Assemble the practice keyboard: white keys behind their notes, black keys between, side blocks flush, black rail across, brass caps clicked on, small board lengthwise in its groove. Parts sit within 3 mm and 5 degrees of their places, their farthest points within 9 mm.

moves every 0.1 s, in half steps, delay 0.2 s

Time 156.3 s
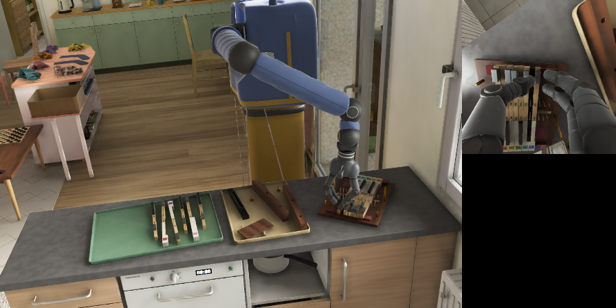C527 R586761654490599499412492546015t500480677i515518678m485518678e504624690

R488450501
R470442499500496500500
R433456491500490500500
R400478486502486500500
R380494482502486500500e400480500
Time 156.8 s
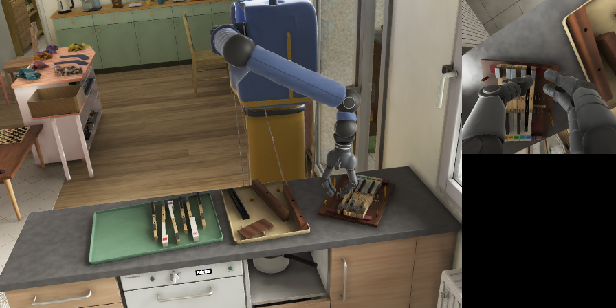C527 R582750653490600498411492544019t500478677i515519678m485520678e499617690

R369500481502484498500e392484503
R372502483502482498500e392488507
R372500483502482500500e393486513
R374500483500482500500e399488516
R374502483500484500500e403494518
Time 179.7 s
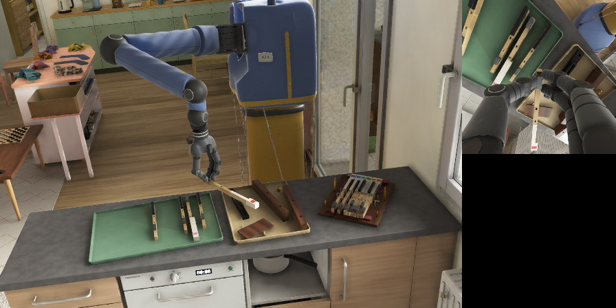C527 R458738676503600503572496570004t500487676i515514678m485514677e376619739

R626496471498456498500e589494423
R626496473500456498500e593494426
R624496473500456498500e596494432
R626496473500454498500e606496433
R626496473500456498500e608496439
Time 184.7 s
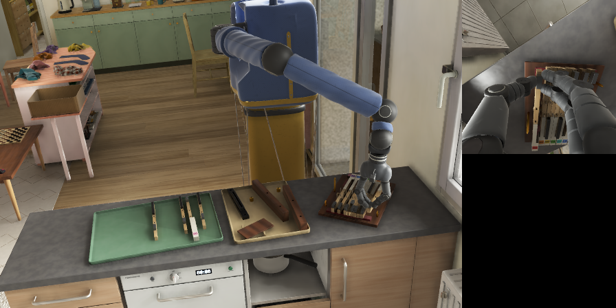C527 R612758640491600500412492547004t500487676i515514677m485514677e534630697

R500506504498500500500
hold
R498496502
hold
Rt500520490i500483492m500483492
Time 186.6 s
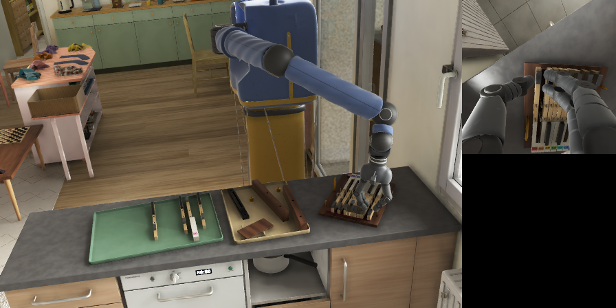C527 R612761640490599498412492547015t500480677i515518678m485518678e535631697

R479442506t500499500i500502500m500502500
R445452510500494500500
R409472513500490500500
R385488516502486498500t500499500
R375496517504486498500
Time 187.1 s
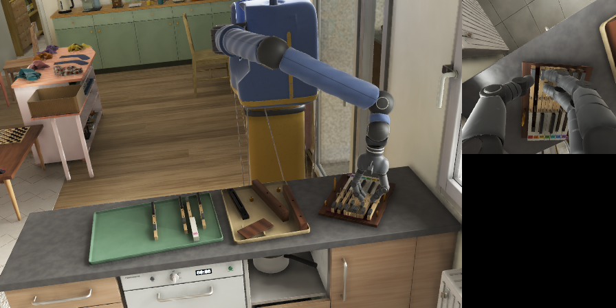C527 R609751640490599497411492545016t500480677i515519678m485519678e527622695

R373502519504486498500
R375502519502486500500e383474492
R377500518502486500500
R377500518502486500500
R375500517504486500500
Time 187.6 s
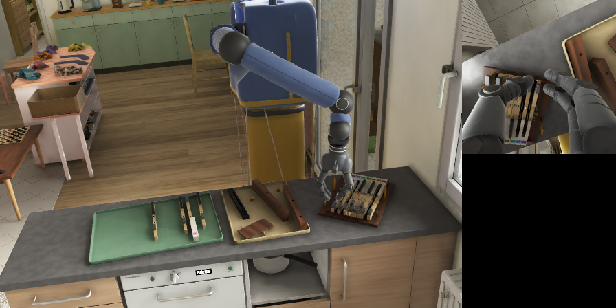C527 R574750644492600496406494532019t500479677i515520678m485520678e493613690

R375502517504486500500
R377502517502486500500e391484517
R379502516502486500500e398484520
R379500518502486500500e398488524
R377500519502486500500e396492529
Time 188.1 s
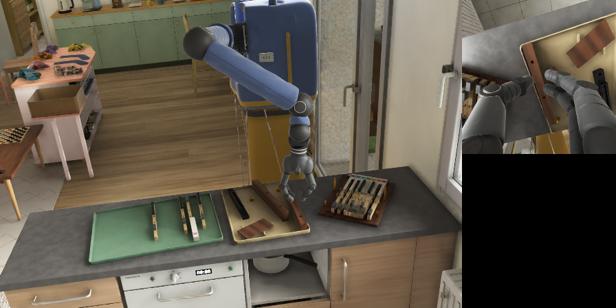C527 R540751648494600497402494519019t500478677i515520678m485520678e462607693

R377500517502486500500e399492532
R379500516502486500500e405492536
R379502516502486500500
R377500517502484500500
R377500517502484500500
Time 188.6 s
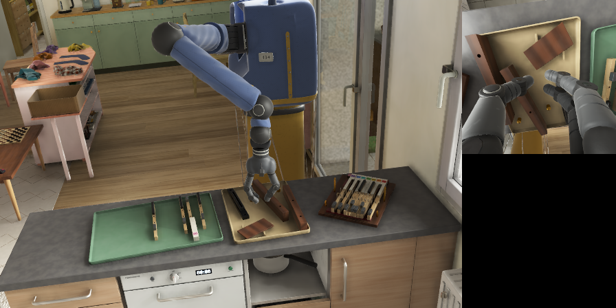C527 R510751652495600497400495507019t500478677i515520678m485520678e434603702

R377500517502486500500e418496547
R377502517502486500500
R381502516502486502500
R389508515502488502500e409540553
R405516514500490500500e407572552
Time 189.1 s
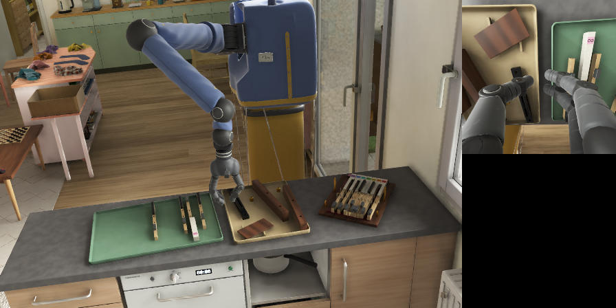C527 R473753657497600499400497492019t500478677i515520678m485520678e409601715

R431534511500492500500e423594538
R464544506e455592517
R490542503500498502500e480574502
R502530502e494550497
R504516502
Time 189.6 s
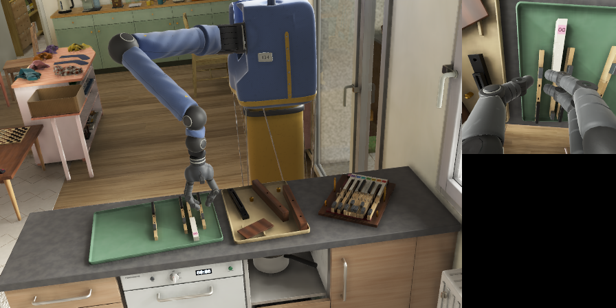C527 R451760659497600499401497483019t500478677i515520678m485520678e388618727

R502508504
hold
hold
hold
hold
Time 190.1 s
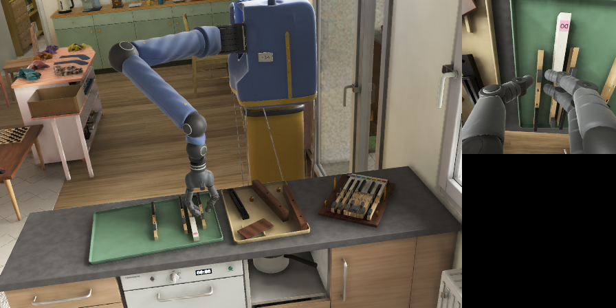C527 R451765659497600499402497483019t500478677i515520678m485520678e387624727

R502498502
hold
R504498502
R506496501
hold
hold
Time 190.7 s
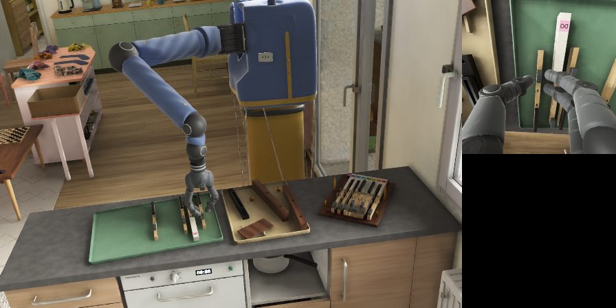C527 R451765659497600499402497483019t500478677i515520678m485520678e387624726

hold
R500510500500502500500
R500520498e500534496
R500524498e496540498
R500520500e498536498
Re498520500
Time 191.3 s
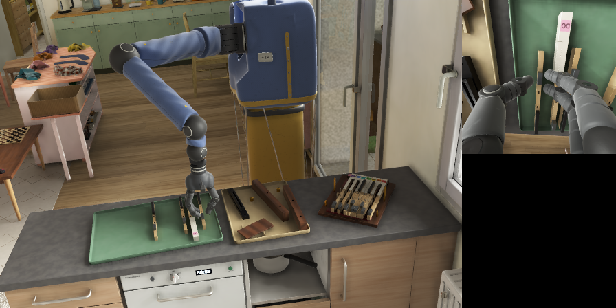C527 R451768659497600500401497484019t500478677i515520678m485520678e387627726

R502500504
hold
Rt500505500i500496500m500496500
Rm500495500
Rt500506500i500495500
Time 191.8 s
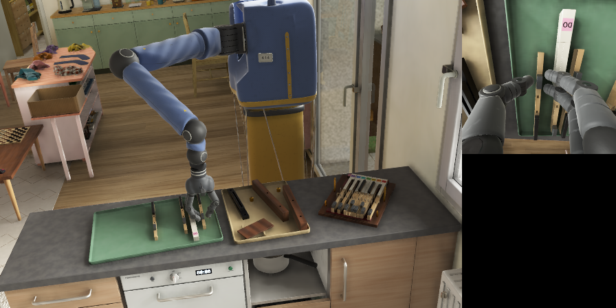C527 R451771658497600499401497484019t500478677i515520678m485520678e387631726

Rt500506500i500495500m500495500
Rt500506500i500495500m500495500
Rt500501500i500499500m500499500
Rt500511494i500492496m500492496
Rt500522488i500484492m500483492
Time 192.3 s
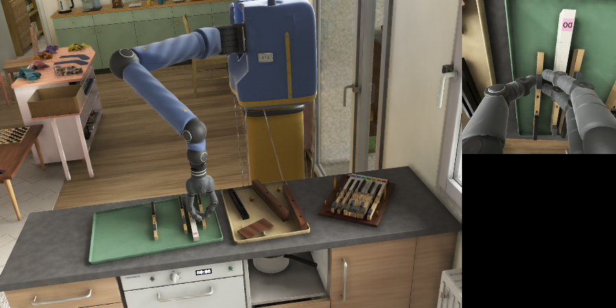C527 R451771658497600499401497484007t500485678i515515678m485515679e387631726

R502496502t500529483i500478489m500477489
R502486502t500527485
R502470504i500478490
R502452504
R502442502
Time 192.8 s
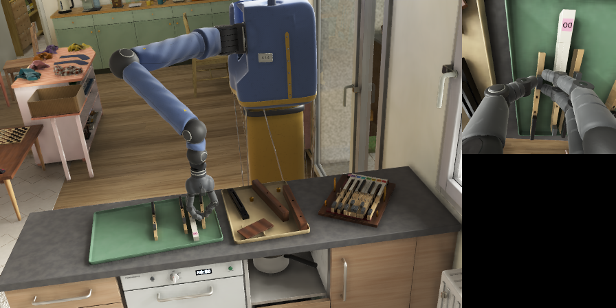C527 R451770658497600499401497484004t500487676i515514677m485514678e386630726

R502444502
R502458502
R502476502
R502490502
hold
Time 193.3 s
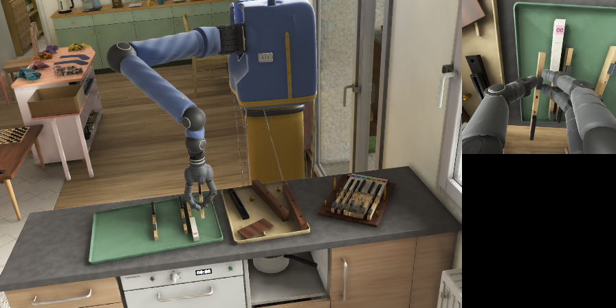C527 R451758659497600499401497484004t500487676i515514677m485514678e384625729

hold
R502482502
R502466502
R502444504
R508430503
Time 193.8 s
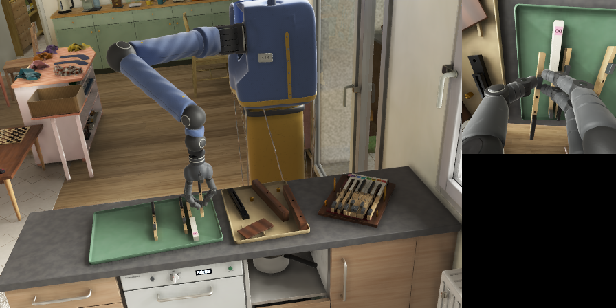C527 R451756658497600499401497484004t500487676i515514677m485514678e384624729

R538424498500504502500e519464488
R574434496502508502500e543464465
R608458495502510502500e563480445
R628484493500512502500e578494434
R634498492500514502500e587502429
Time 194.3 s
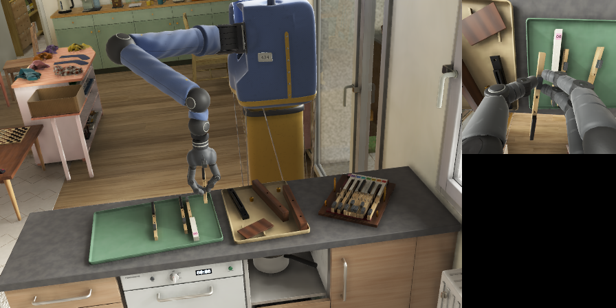C527 R458740658497600499401497487004t500487676i515514677m485514678e387615728

R634498494500514502500e590502433
R634496496500514500500e598508434
R630496497500514500500e598508440
R632496495500514500500e601510443
R634498494500514500500e605512447
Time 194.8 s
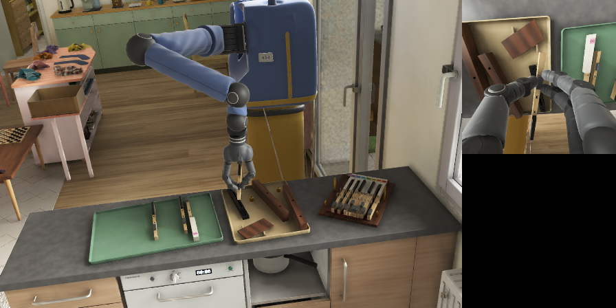C527 R493738656495600500400495499004t500487676i515514677m485514678e411614710

R634498494500514500500e610516451
R632496495500514500500e610514457
R630496495500512500500e619486466
R630496495500512500500e630480471
R630496495500514500500e622496476
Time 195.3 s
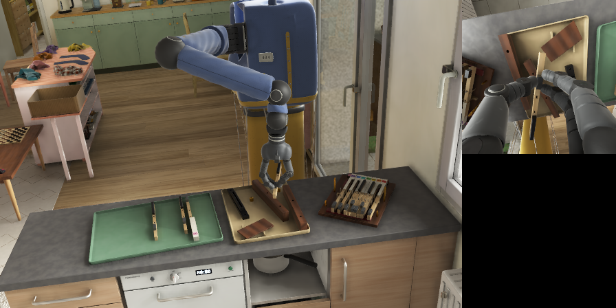C527 R528738654494600501401494512004t500487676i515514677m485514678e441616696

R630498495500514500500
R630498493498514500500
R630498495498514500500
R632496495500512500500
R634496494500512500500
